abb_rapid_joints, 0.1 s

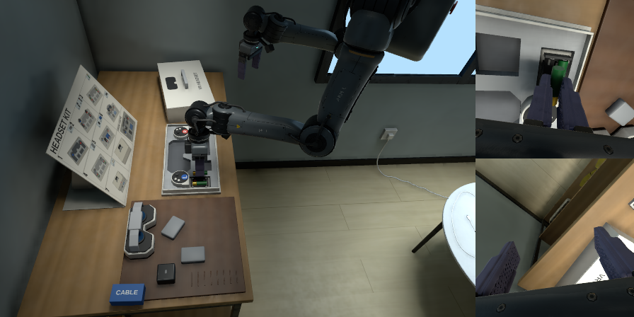R joints 19 -7 -37 86 21 -107 17, 463 11 200, 0 0 -100, 0 100 0, 94. L joints -4 13 10 87 14 -93 16, 360 456 65, -17 19 -97, -62 74 26, 13. Torso joints 586. Base. Camera -76 994 882, 33 -60 -73, -83 -55 8
T_ROB_R: MoveAbsJ [18.7,-7.1,-37.1,86.4,20.6,-106.6,17.5], vmax, fine, tool0;
T_ROB_R: g_MoveTo 94.0;
T_ROB_L: MoveAbsJ [-3.8,13.2,9.7,87.2,13.8,-93.5,16.3], vmax, fine, tool0;
T_ROB_L: g_MoveTo 12.8;
Set_torso [586.5];
Set_base [0.0,0.0,0.0];

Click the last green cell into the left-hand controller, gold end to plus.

T_ROB_L: MoveAbsJ [-3.6,13.0,9.7,86.4,13.8,-92.8,16.2], vmax, fine, tool0;
T_ROB_L: g_MoveTo 0.0;
Set_base [0.1,-0.1,0.0];
